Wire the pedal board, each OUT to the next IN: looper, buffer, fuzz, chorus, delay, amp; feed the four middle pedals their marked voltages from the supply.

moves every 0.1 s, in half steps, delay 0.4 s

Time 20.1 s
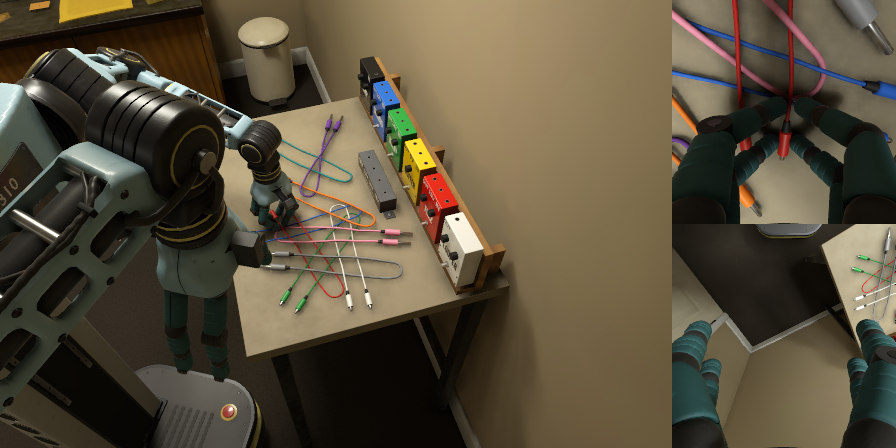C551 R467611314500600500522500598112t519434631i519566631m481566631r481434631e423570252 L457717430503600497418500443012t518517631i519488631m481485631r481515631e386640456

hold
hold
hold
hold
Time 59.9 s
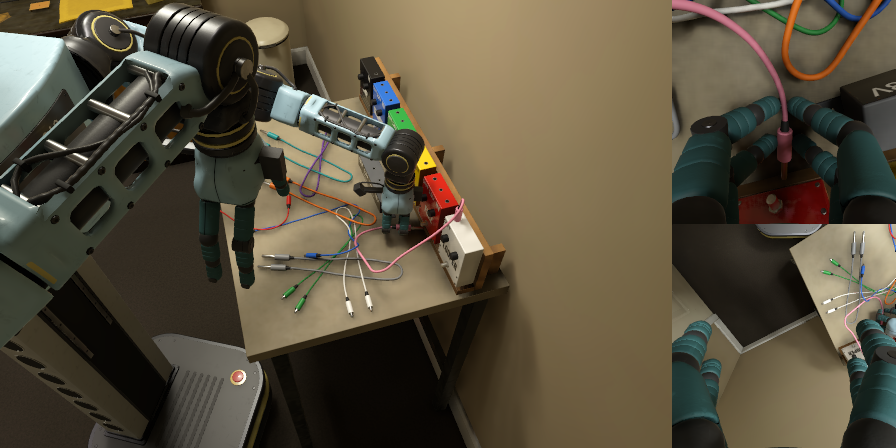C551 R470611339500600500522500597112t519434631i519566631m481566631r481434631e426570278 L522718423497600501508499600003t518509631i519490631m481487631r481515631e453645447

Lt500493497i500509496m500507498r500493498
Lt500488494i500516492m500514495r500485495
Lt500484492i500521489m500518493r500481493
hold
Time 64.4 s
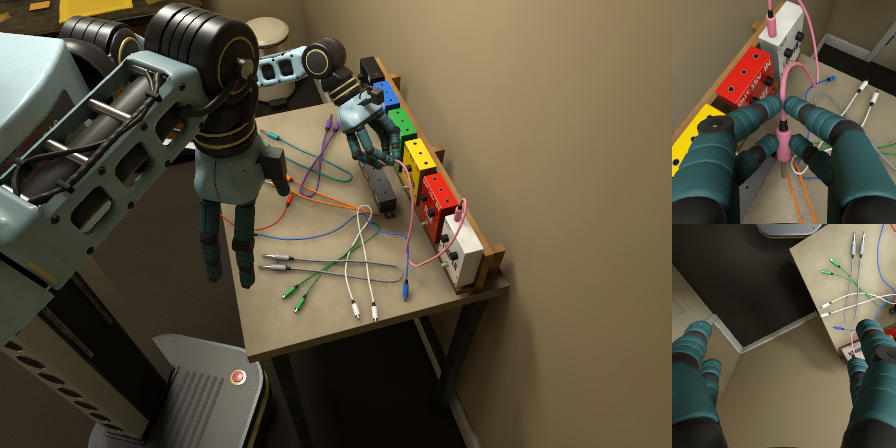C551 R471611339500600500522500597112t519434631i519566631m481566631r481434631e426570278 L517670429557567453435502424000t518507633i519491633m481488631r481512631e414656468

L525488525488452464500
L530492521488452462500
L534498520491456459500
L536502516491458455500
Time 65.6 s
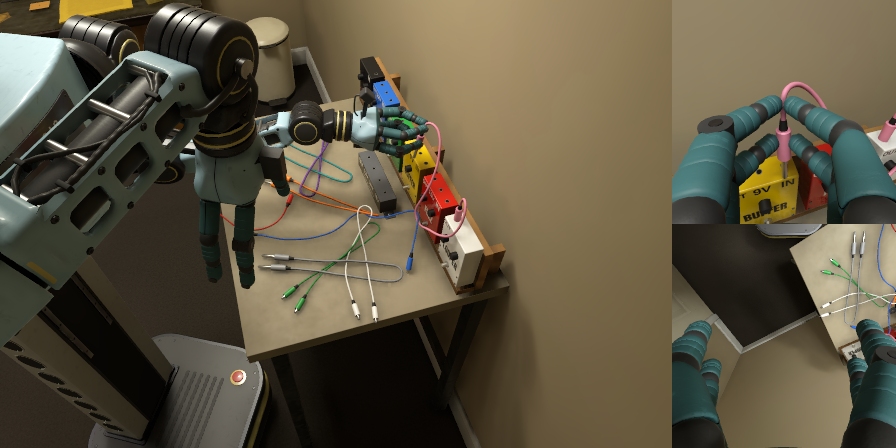C551 R471611339500600500522500597112t519434631i519566631m481566631r481434631e426570278 L534668440600507503502502400000t518507633i519491633m481488631r481512631e404674432

hold
hold
Lt501481490
hold
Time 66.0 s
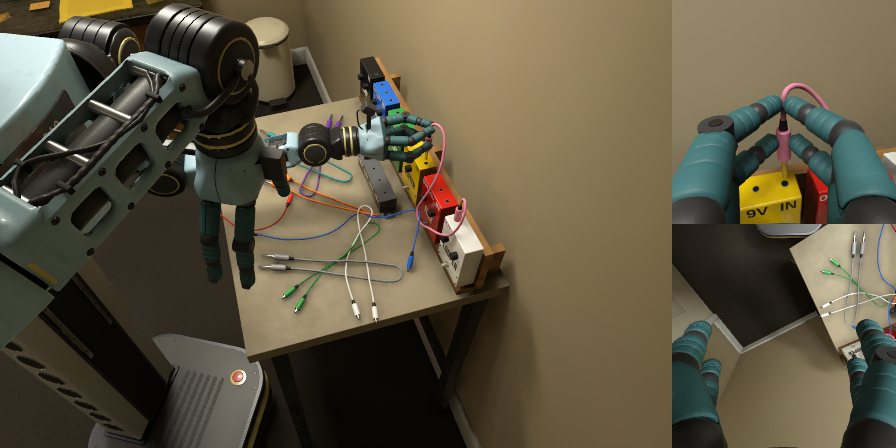C551 R470611339500600500522500597112t519434631i519566631m481566631r481434631e426570278 L536669440600498507507502400000t518507633i519491633m481488631r481512631e405674428

Lt501479488i500531482m500526486r500474486
L498504500502500500500t501473483i500538473m500533478r500466478
L500512500t501472482i500539471m500534477r500466477
L500518498t501475485i500536476m500531481r500469481
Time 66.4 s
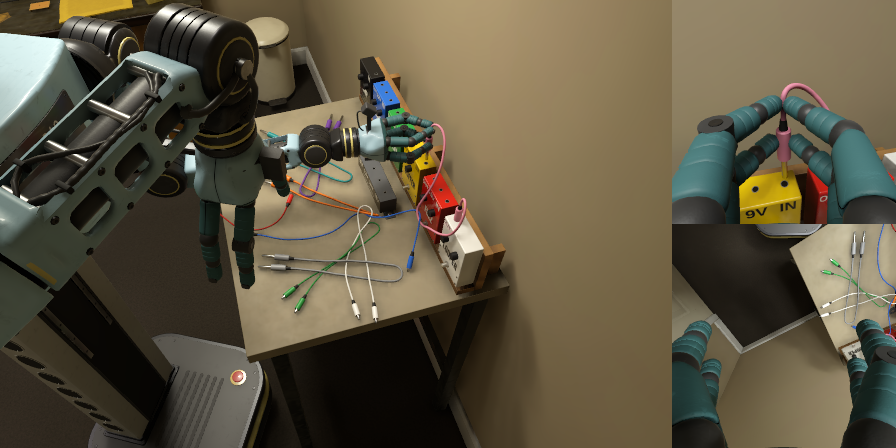C551 R471611339500600500522500597112t519434631i519566631m481566631r481434631e426570278 L537669440600498507507502400000t518507633i519491633m481488631r481512631e405674428

L500520498t501478488i500531481m500526486r500475486
L500524500t501482491i500525486m500520490r500480490
L498526500t501486494i500519491m500514494r500486494
L500528500t501491496i500513494m500508497r500493497
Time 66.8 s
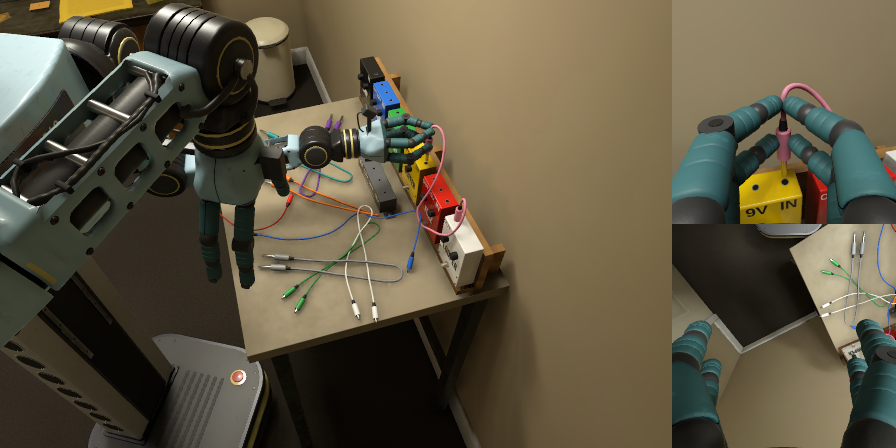C551 R470611339500600500522500597112t519434631i519566631m481566631r481434631e426570278 L537670440600498507507503400000t518507632i519491633m481489631r481511631e406674428

L500530500
L502530500t501490495i500514493m500510496r500491496
L502534500500500502500t501489495i500516493m500511496r500489496
L504530500t500488494i500517492m500513495r500488495
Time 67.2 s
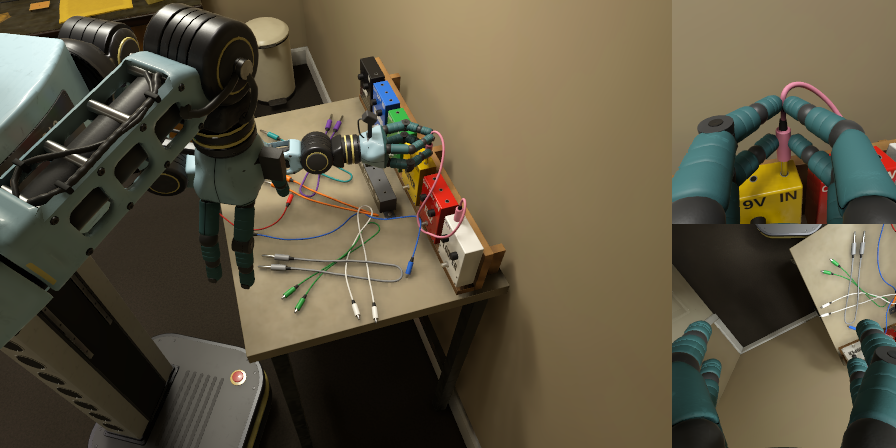C551 R470611339500600500522500597112t519434631i519566631m481566631r481434631e426570278 L537674440600498507507503400000t518507633i519491633m481488631r481512631e406674429

L504530500t500487494i500518491m500514494r500486494
L504526500i500520491m500515494r500485494
L504526500t501486493i500521490m500516493r500484493
Lt501485492i500522489m500518492r500483492
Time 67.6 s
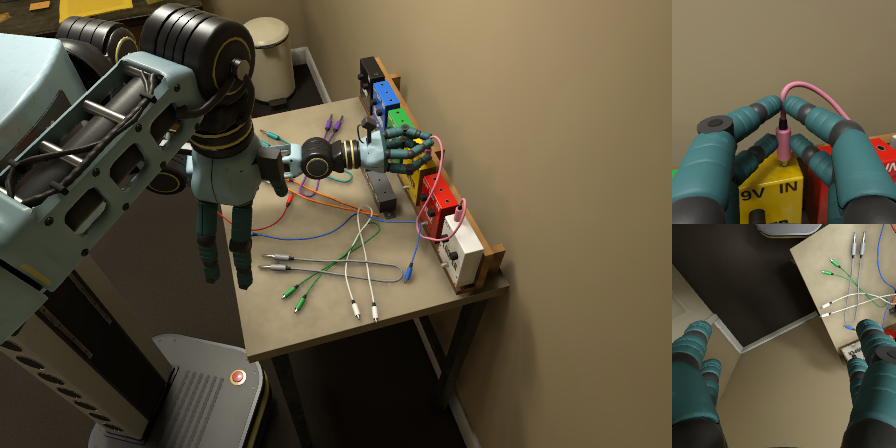C551 R470610338500600500522500597112t519434631i519566631m481566631r481434631e427570278 L537678440600497507508503400000t518507633i519491633m481488631r481512631e406674430

Lt501484492i500523488m500519491r500482492
Lt500483491i500524487m500520490r500481491
Li500525486m500521490r500480490
Lt501482490i500527485m500522489r500479489
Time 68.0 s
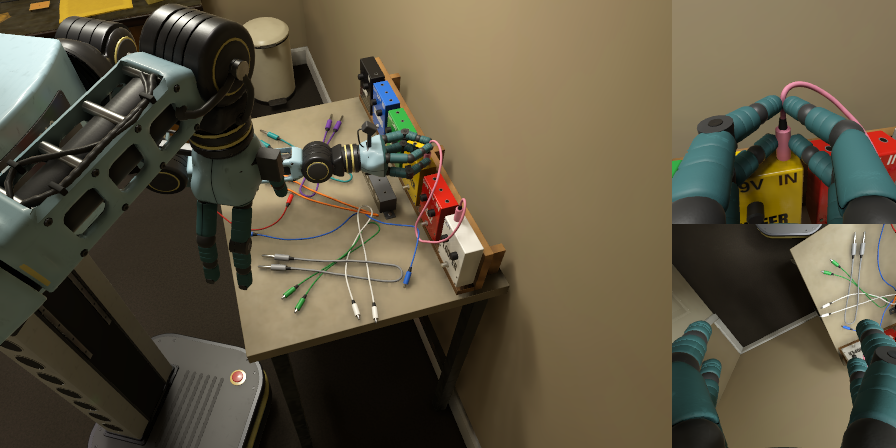C551 R470610338500600500522500597112t519434631i519566631m481566631r481434631e427570278 L537679440600497508508503400000t518507632i519491633m481488631r481511631e407674430

Lt501481490i500528484m500524488r500478489
Lt501480489i500529483m500525487r500477488
L502508500t501479488i500530482m500526486r500476487
L498502500i500531481m500527485r500475486
L498498500t501478487i500532480m500528484r500474485
L498496500t501477486i500533479m500529483r500473484
L498496500t501476486i500534478m500530483r500472484
Li500535477m500531482r500471483
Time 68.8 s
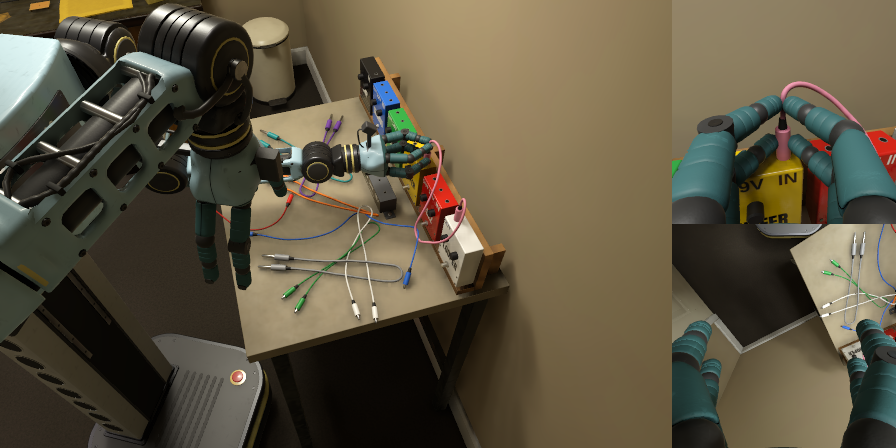C551 R470610338500600500522500597112t519434631i519566631m481566631r481434631e427570278 L537679440600498507508503400000t518507632i519491633m481488631r481511630e406674430

Lt501475485i500536476m500532481r500470482
Lt501474484i500537475m500532480r500469481
Lt501474483i500537473m500533478r500468479
Lt501473482i500538472m500534477r500467478
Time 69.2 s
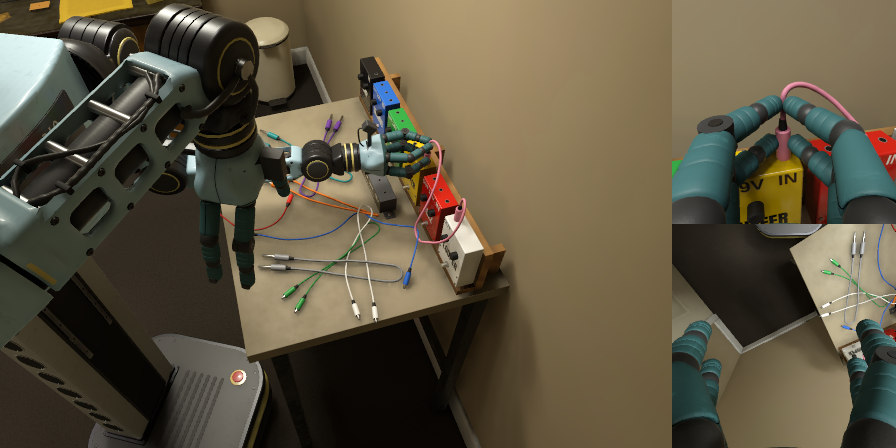C551 R471611339500600500522500597112t519434631i519566631m481566631r481434631e427570278 L537679440600499507507503400000t518507632i519491633m481488631r481511630e406674429

hold
Lt501481488i500529481m500526485r500475486
Lt501498496i500508494m500508496r500493497
Lt501511499i500492499m500494500r500507501
Lt501512499i500489499m500492500r500509501
L498498500t500513500i500487500m500492500r500509501
Lt500505500i500493500r500505500
Li500498500m500499500r500501500
hold
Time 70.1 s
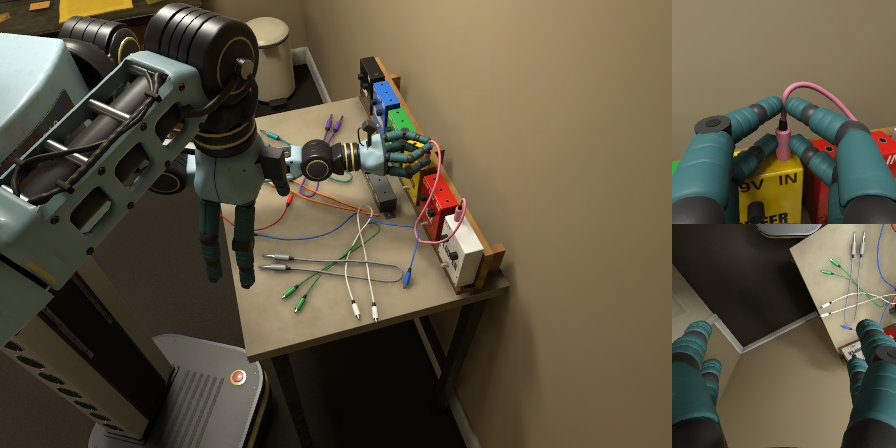C551 R471611339500600500522500597112t519434631i519566631m481566631r481434631e426570278 L537679440600499507507503400006t519512631i519490631m481486631r481514631e406674429

L494498499t500499500
L474494495500504504500
L453490491501510510500
L440486483501526524500
L438484475502542536500
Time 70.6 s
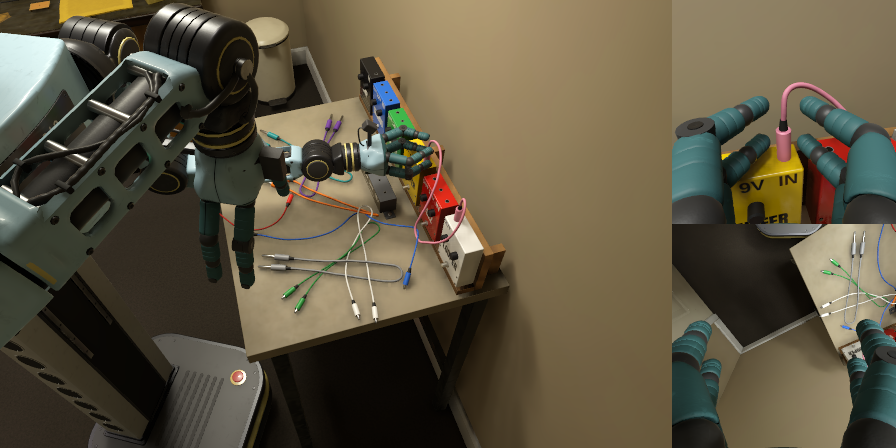C551 R471611339500600500522500597112t519434631i519566631m481566631r481434631e426570278 L537679440600498507507503400023t519520631i519481631m481480631r481520631e405674430

L443486465505554547500
L449492454508560553500
L454496445512564554500
L457500437516566552500
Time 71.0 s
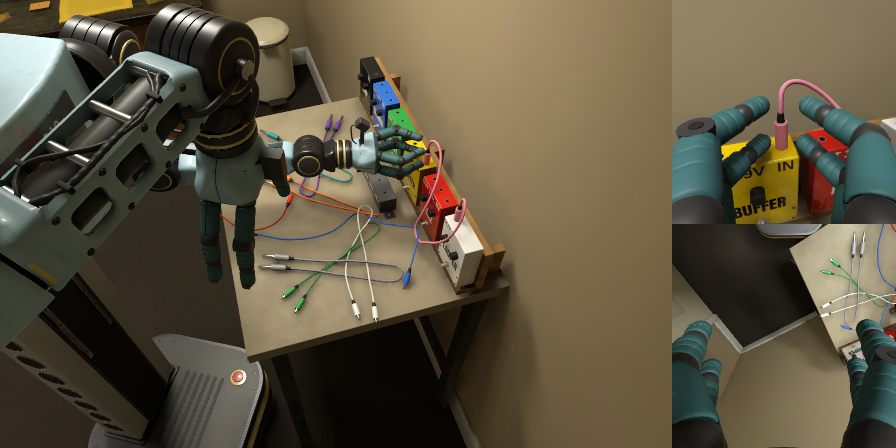C551 R471611338500600500522500597112t519434631i519566631m481566631r481434631e426570278 L530678438600506500500504400022t519519631i519481631m481481631r481519631e398673439

L461502433521568549500
L463504431523570545500
L467506434526572539500
L469506438528572535500
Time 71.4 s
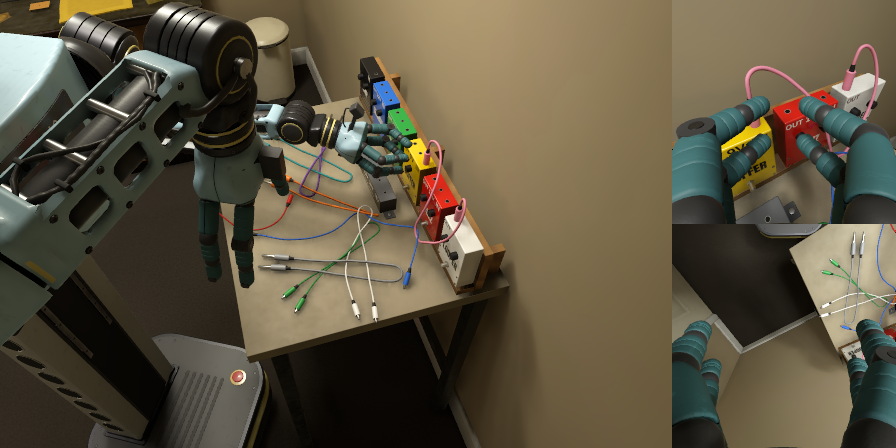C551 R470611339500600500522500597112t519434631i519566631m481566631r481434631e427570278 L523677431590532471468503405022t519519631i519481631m481481631r481519631e400658468

L472506441529574529500
L474504441528576523500
L475504439526580517500
L477504437527580513500
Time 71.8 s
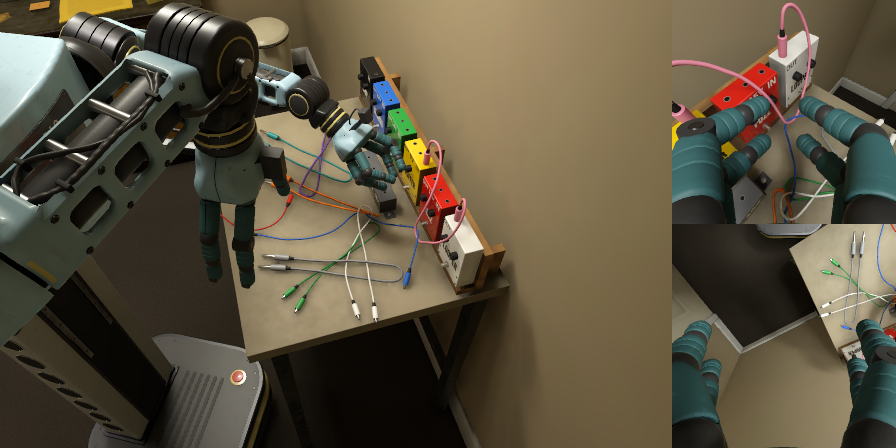C551 R471611339500600500522500597112t519434631i519566631m481566631r481434631e426570278 L517679420564556447435503424022t519519631i519481631m481481631r481519631e415637482

L477504437525580509500
L479506439523580507500
L478508441522582504500
L478508443522582502500
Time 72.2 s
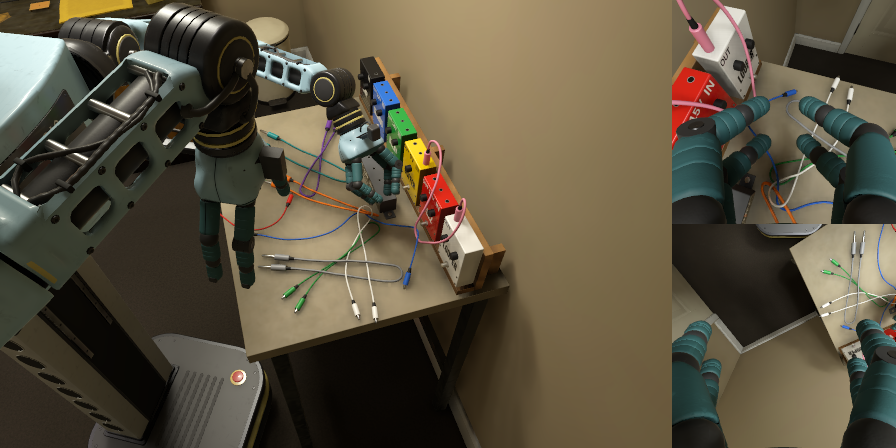C551 R471611339500600500522500597112t519434631i519566631m481566631r481434631e426570278 L513681410532571437410502456022t519519631i519481631m481481631r481519631e428638478

L478508447520582498500
L480508449517582496500
L479510451515582496500
L481510454513582495500
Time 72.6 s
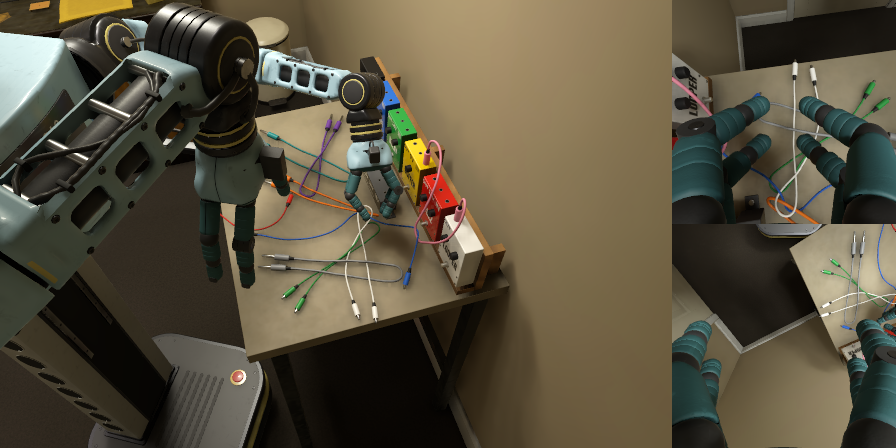C551 R471611339500600500522500597112t519434631i519566631m481566631r481434631e426570278 L509683401502580439400501499022t519519631i519481631m481481631r481519631e441642467

L481512456511582495500
L483512458509582493500
L482512460507582493500
L484512462507582493500
